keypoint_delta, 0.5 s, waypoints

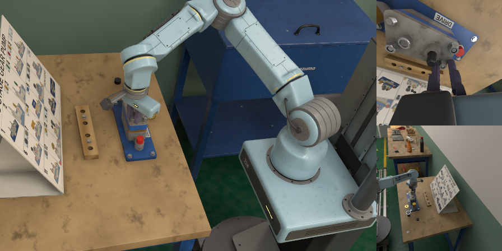R 9 972 1006, -1 100 -1, 81 0 -59, 16. Camera 1071, 12 69 71, 98 -17 0

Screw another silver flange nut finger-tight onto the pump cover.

R497488500493501496507501503
